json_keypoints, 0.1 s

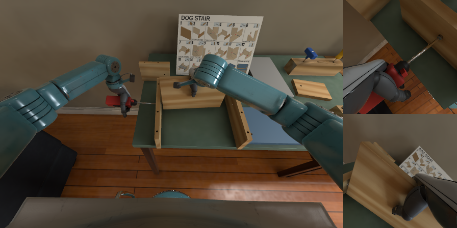R 543 -77 941, 6 1 -100, 100 0 6, 11, tips 9 23 123, 21 48 125, 5 49 125. L 490 217 835, -75 -5 -66, -66 -3 75, 0, tips 19 -24 125, 20 -39 107, 6 -31 87. Base. Camera 134 1 1367, 56 1 -83, 2 -100 0
{"right": {"points": [535.2, -78.8, 1060.7, 527.3, -77.4, 940.0, 558.3, -77.3, 942.0], "thumb": [9.1, 22.7, 123.1], "index": [20.7, 48.1, 124.6], "middle": [4.9, 49.4, 125.1]}, "left": {"points": [579.7, 223.5, 914.4, 483.3, 217.1, 842.5, 496.6, 217.7, 827.5], "thumb": [18.7, -23.8, 125.4], "index": [20.0, -39.3, 107.0], "middle": [5.6, -31.2, 87.0]}, "base": [0.0, 0.0, 0.000]}

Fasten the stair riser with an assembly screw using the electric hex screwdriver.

{"right": {"points": [533.7, -74.7, 1060.1, 530.7, -72.5, 939.8, 550.7, -72.3, 941.0], "thumb": [20.3, 67.9, 103.0], "index": [17.9, 19.3, 106.7], "middle": [5.0, 34.0, 115.5]}, "left": {"points": [579.7, 216.3, 916.6, 483.7, 212.1, 844.1, 497.1, 212.6, 829.0], "thumb": [22.0, -43.9, 122.6], "index": [19.8, -33.2, 102.7], "middle": [6.2, -24.4, 72.0]}, "base": [0.1, 0.0, 0.000]}
